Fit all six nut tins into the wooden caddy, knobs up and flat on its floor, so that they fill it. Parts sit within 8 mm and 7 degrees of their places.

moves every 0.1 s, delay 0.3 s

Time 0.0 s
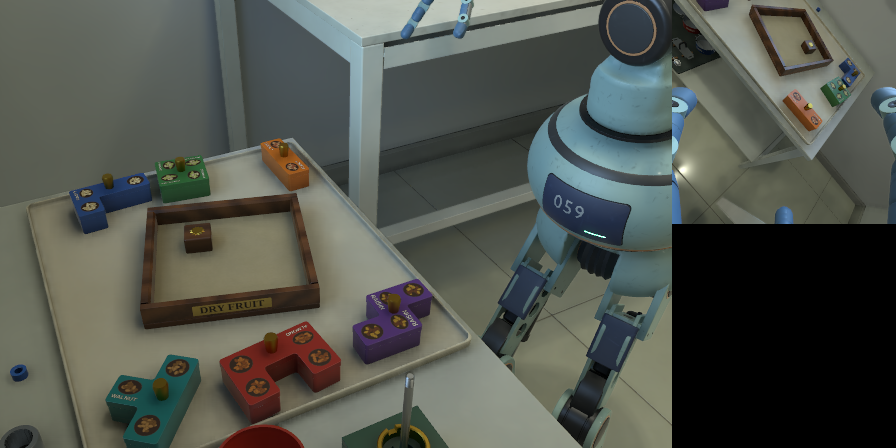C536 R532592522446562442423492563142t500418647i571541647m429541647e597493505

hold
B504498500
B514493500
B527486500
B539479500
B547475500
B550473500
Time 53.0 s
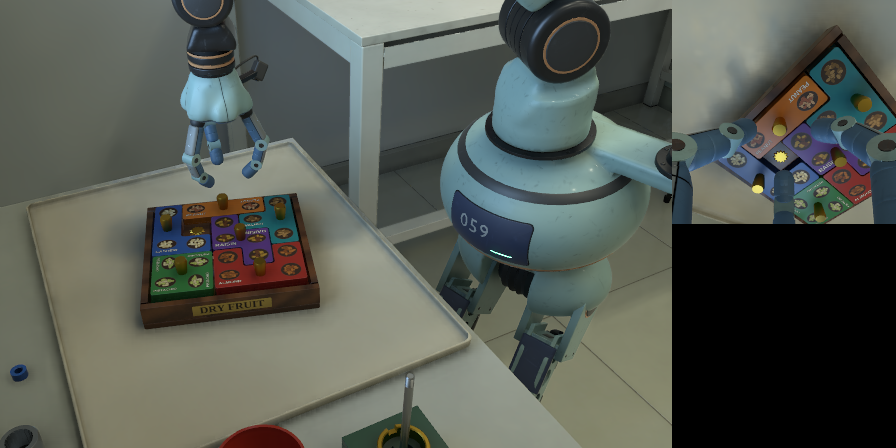C536 R462623457500600500543500410050t500467646i529517646m472516646e526506468

R521486504
R512491503
R506496501
hold
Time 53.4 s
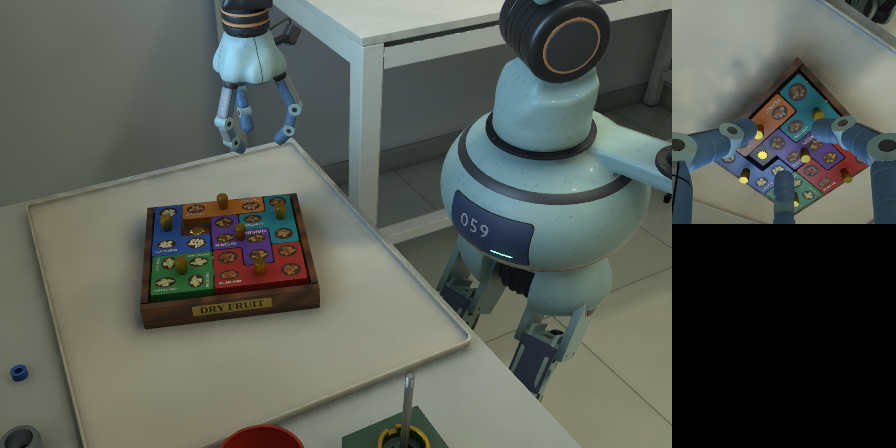C536 R475612460501600500543500410050t500467646i529517646m472517646e543497471

R499500500
hold
hold
hold
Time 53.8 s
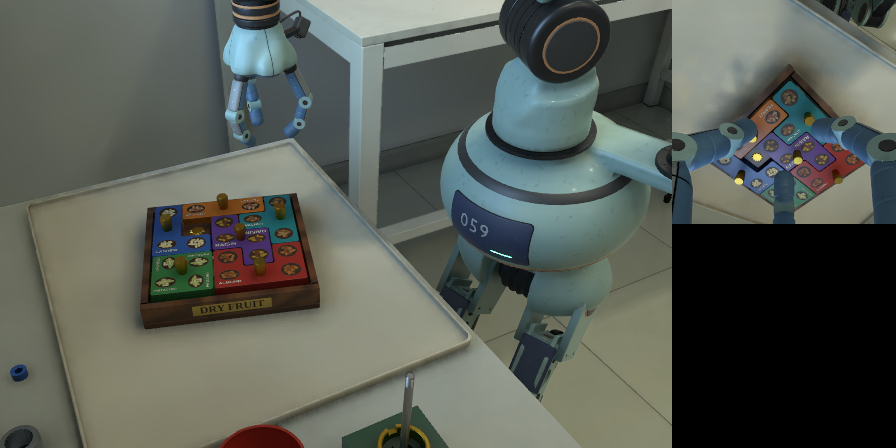C536 R476611461501600500543499410050t500467646i529517646m472517646e544497472

hold
hold
hold
hold
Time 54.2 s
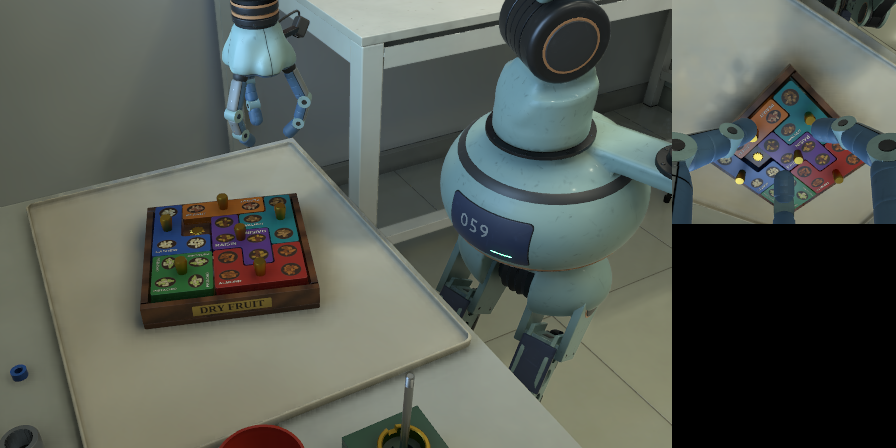C536 R476611461501600500543499410050t500467646i529517646m472517646e544497472

hold
hold
hold
hold
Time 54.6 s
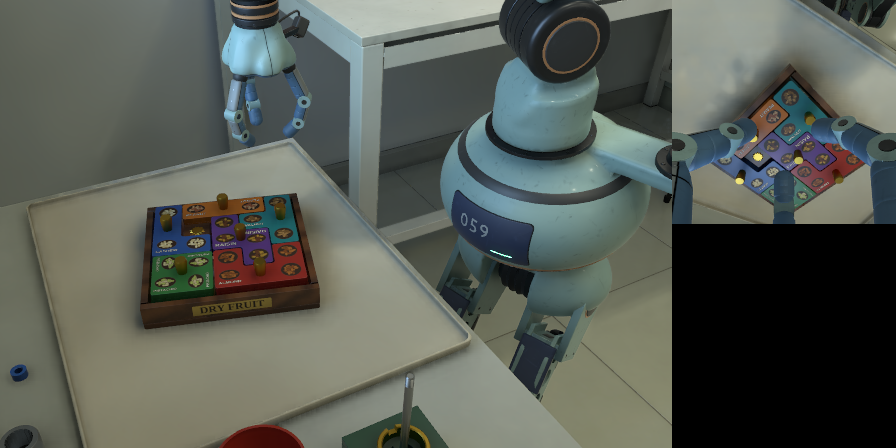C536 R476611461501600500543499410050t500467646i529517646m472517646e544497472

done
